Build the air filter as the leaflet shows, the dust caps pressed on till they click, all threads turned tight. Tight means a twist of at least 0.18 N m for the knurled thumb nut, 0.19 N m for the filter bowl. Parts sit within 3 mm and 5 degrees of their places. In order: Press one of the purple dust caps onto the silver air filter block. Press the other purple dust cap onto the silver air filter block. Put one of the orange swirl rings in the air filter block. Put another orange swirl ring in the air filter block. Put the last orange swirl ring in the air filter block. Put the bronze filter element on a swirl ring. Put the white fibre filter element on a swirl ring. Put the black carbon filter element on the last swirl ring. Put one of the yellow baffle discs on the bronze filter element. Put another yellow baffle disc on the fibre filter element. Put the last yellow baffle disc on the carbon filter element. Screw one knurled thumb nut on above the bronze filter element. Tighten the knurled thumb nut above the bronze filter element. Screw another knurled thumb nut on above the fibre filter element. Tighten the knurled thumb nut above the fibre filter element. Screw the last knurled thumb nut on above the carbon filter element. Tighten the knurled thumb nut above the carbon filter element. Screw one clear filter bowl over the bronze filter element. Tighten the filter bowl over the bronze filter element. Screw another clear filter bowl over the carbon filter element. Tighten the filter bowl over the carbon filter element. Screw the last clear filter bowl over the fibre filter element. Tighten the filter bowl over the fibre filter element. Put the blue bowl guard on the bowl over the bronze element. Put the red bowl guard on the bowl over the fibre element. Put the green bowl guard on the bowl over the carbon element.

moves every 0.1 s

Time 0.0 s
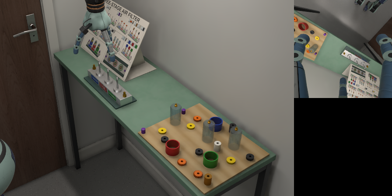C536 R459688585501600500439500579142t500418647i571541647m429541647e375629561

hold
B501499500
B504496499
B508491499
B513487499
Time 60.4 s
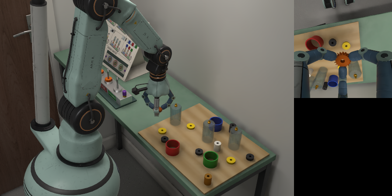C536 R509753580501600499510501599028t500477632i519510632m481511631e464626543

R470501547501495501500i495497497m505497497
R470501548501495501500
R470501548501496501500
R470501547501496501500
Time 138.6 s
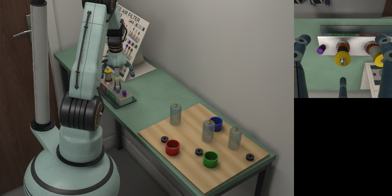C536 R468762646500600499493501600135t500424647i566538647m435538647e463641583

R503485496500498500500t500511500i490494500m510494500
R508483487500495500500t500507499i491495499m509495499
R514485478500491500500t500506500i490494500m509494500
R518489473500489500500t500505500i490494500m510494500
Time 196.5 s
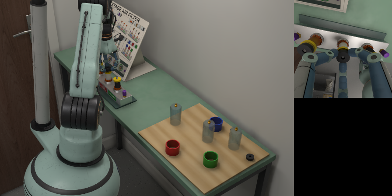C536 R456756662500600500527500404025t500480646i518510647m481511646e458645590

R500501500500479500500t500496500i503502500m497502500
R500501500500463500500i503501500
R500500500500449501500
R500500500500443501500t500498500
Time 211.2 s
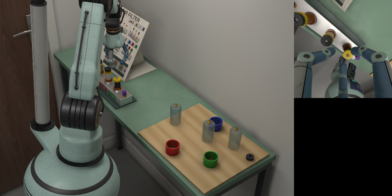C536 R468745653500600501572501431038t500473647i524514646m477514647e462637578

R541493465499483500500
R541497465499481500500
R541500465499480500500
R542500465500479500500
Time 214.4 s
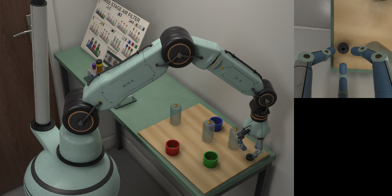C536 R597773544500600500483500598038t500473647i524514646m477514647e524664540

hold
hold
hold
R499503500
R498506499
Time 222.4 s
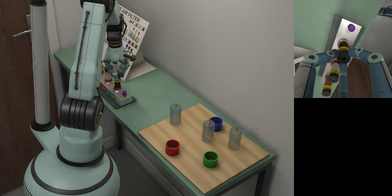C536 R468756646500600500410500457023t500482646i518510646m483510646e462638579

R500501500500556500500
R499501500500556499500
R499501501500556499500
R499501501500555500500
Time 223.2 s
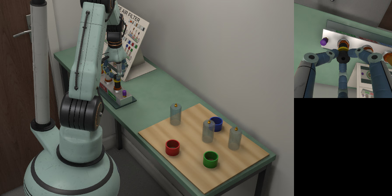C536 R468756645500600500467500594023t500482646i517510645m483510646e462638579

R500501501500556499500
R499501502500555499500
R500501502500556500500
R500501501500556500500
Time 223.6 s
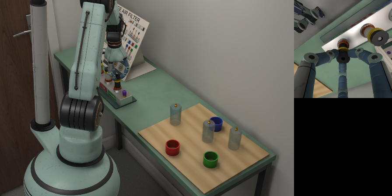C536 R467756646500600500556500583023t500482646i517510645m482509646e462638579

R500501501500556499500
R500501502500556499500
R500501501501556499500
R500501501501556499500i486494494m517492492
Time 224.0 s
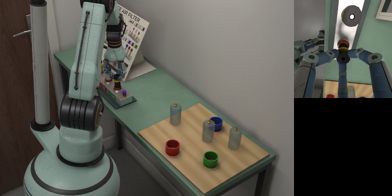C536 R467756646500600500599500514023t500482646i517511645m482509646e462638579

R500501501500556500500
R501501501500555500500
R501501501500556499500
R501501501500556499500
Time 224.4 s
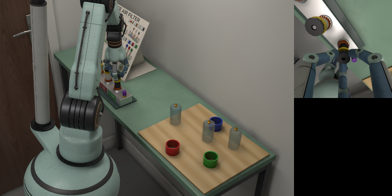C536 R467756646500600500577500436023t500482646i517511645m482510646e462638580

R501501501500556499500
R501501501500552499500
R500501500500533500500
R500501500
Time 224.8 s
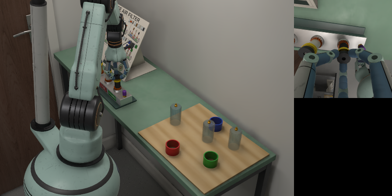C536 R468756646500600500518500402023t500482646i517511646m483511646e462638580

R500501500500502500500
hold
Ri485493493m517490491
Rt500508497i488494495m513492494
R500501500500499500500t500503499i496498498m505497498
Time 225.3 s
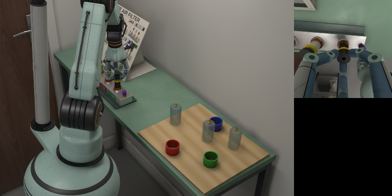C536 R468756646500600500515500401023t500482646i517511646m483511646e462638580

R500501500500497500500t500499500i501501500m499501500
R500501500500489500500t500497500i503502500m497502500
R500500500500478500500t500496500i503502500m497502500
R500499499500462500500
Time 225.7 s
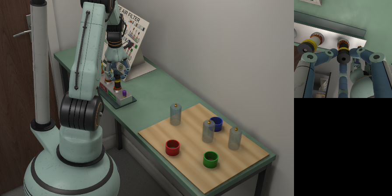C536 R468756646500600500538500407030t500479646i520513646m480512646e462638580

R500499499500449501500t500497500i501500500
R500499499500442501500t500497500
R500500500500442500500m499500500
R500500500500442500500i501500501
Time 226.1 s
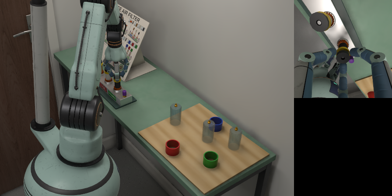C536 R468756646501600500595499468034t500475646i521513646m479513646e462638579

R500500500500442501500
R500500500500442501500
R500500500500441501500
R500500500500442501500
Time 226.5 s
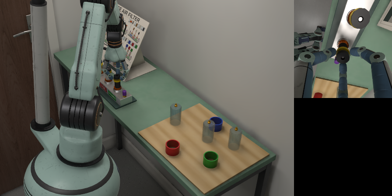C536 R468756646500600500586500551035t500475646i522513647m478513646e462638579

R500500500500442501500
R500500500500442500500
R500500500500442500500
R500500501500442501500
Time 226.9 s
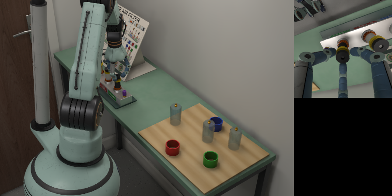C536 R467756646500600500515500599035t500475646i522513647m478513646e462638579

R500500501500442501500
R500500500500441500500
R500500499500443500500
R500500500500442500500
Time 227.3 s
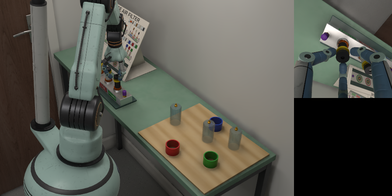C536 R468756646500600500435500576035t500475646i522513647m478513646e462638579

R500500500500441500500
R500500500500441501500
R500500500500443501500
R500500500500442500500
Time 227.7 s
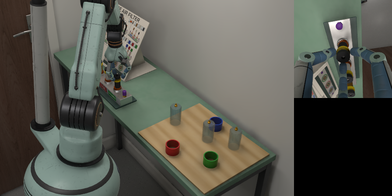C536 R468756646500600500400500498035t500475646i522513647m478513646e462638579

R500500500500441500500
R500500500500441500500
R500500500500442500500
R500500500500443501500
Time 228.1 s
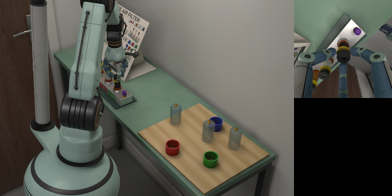C536 R468756646500600500437500422035t500475646i522513647m478513646e462638579

R500500500500445501500
R500500500500465500500
hold
hold
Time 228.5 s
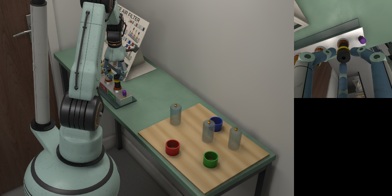C536 R468756646500600500474500403035t500475646i522513647m478513646e462638579

R500500500500500500500
hold
Rt500504500i495497500m504498500
hold
Rt500504500i495497500m504498500
Rt500504500i498498500m504497500
Rt500504500i500499499m500499500
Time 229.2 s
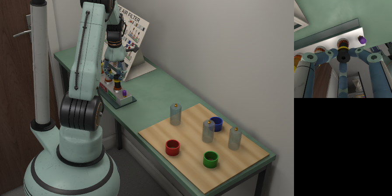C536 R468756646500600500474500403026t500480647i519511647m481511647e462638579

Rt500501500i497498499m501499500
Rt500504498i491495496m507496497
Rt500509496i484491493m514492493
R500500500500504500500t500510495i484491492m515492492
R500500500500523500500t500508496i487493494m512494494
R500500500500544500500
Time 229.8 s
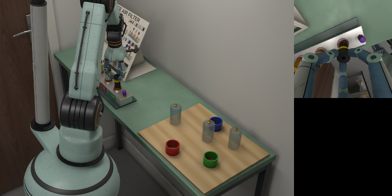C536 R468756646500600500461500408023t500481646i518510647m483510646e462638579

R500500500500554499500t500509496i486493493m512494494
R500500500500555499500t500510495i484492492m514493493
R500500500500556500500t500511495i483491491m515492492
R500500500500556500500t500512495i482491491
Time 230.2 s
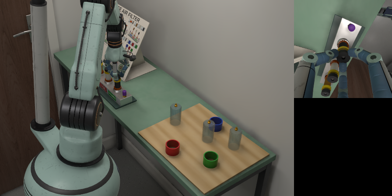C536 R468756646500600500406500466023t500481646i518510647m483510646e462638579

R500500500500556499500m515492492
R500500500500556499500
R500500500500556500500
R499500500500556500500
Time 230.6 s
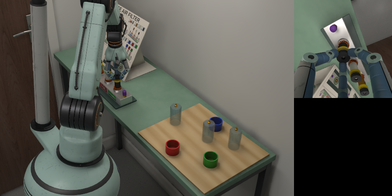C536 R468756646500600500411500547023t500481646i518510647m483509646e462638579

R499500501500557499500
R499500501500556499500
R500500501500556500500
R500500501500556500500
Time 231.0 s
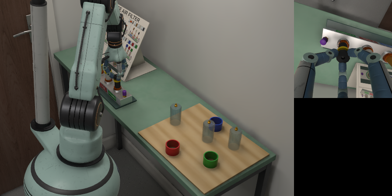C536 R468756646500600500465500594023t500480646i517509647m483509646e462638579

R500500501500556499500
R499500501500556499500
R499500501500556499500t500513494m516494492
R500500501500555499500
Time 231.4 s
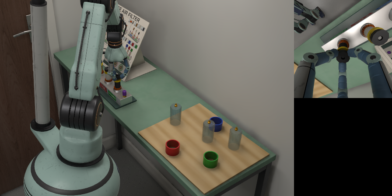C536 R468756646500600499556500583023t500481646i517509647m483509646e462638580

R500500501501555499500
R500500501501555499500
R500500501500555500500
R500500502500556500500
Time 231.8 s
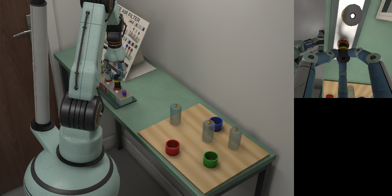C536 R468756646500600500599500515023t500481646i517510647m483509646e462638579

R500500501500557499500
R500500501500556499500
R501500501500555499500
R501500501500556499500
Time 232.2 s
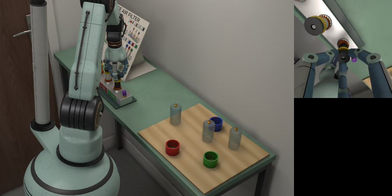C536 R467756646500600500577500436023t500481646i517510647m483509646e462638579

R501500501500555499500
R501500501500551500500
R501500500500533500500
hold
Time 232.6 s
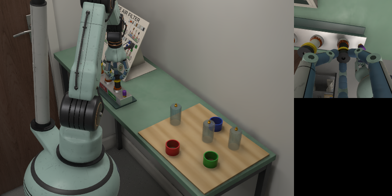C536 R468756646500600500518500402023t500481646i517510647m483510646e462638580

R500500500500502500500
hold
hold
R500500500500499500500t500509496i487493494m513495495
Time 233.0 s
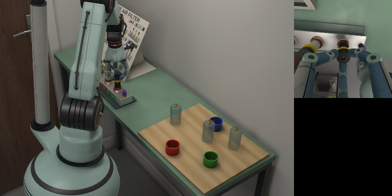C536 R467756646500600500516500401023t500481646i517510647m483510646e462638579

R501500500500497500500t500503498i495497498m504498498
R501500500500489500500t500499500i501500500m499501500
R500500500500479500500t500497500i503501500m498502500
R500500500500463500500t500496500i504502500m497503500
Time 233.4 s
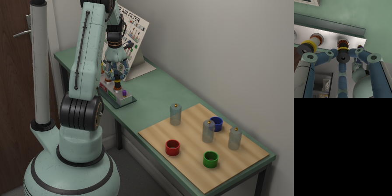C536 R468756646500600500532500405027t500479646i518511647m480510647e462638579

R500500500500449500500
R500500500500443501500m499501500
R500500500500443501500t500499500i502501500
R500500500500442501500t500499501i501500500
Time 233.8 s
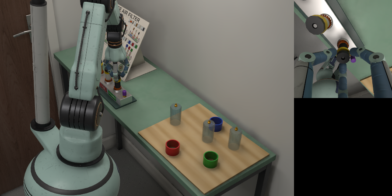C536 R468756646500600500591500457033t500476646i521513647m478512647e462638579

R500500500500441501500t500498501
R500500500500442501500
R500500500500442500500
R500500500500443500500
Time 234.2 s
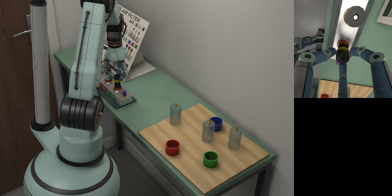C536 R468756646500600500590500543034t500475647i522513647m478512647e462638579

R500500500500442501500
R500500500500442501500m500501500
R500500500500442500500
R500500500500443500500
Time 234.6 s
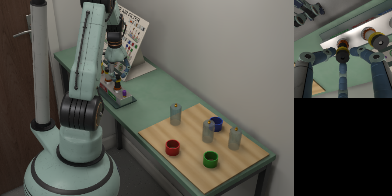C536 R468756646500600500525500597034t500475647i522513647m479513647e462638579

R500500500500443501500
R501500500500442501500
R500500500500441500500
R500500501500442500500
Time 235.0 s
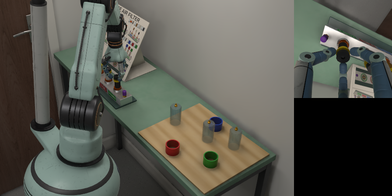C536 R468756646500600500443500582035t500475647i522513647m478513647e462638579

R500500500500441500500
R500500500500443500500
R500500500500443500500
R500500500499443501500
